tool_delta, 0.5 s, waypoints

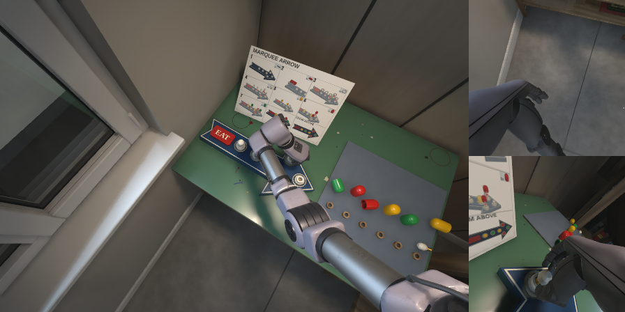R 238 838 328, 0 100 -1, 97 0 -26, 34, tips 15 22 124, 23 71 125, 5 71 125, -11 40 66, -27 38 59. L -159 1073 -441, 30 61 -74, 20 -79 -57, 96, tips 15 12 123, 26 -105 124, 5 -106 125, -16 -106 122, -40 -102 103. Base. Camera 1733, 0 93 36, 100 0 0

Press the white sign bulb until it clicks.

R499499500499501384501t500500500i500500500m500500500r500500500l500500500 L500500500500500500500t500500500i500500500m500500500 B500500500
